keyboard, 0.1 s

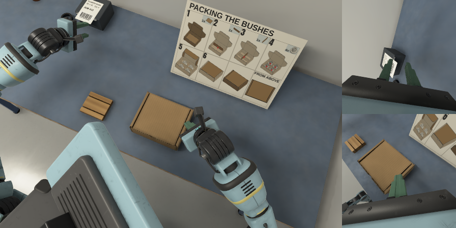R 57 854 272, -30 78 54, 84 -5 54, 0. L -340 865 668, 39 60 70, -18 80 -58, 34. Base. Camera 990, 0 94 34, 100 0 0

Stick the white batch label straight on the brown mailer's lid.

R> d1 j1 L> a14 f2 w11 i3 q1
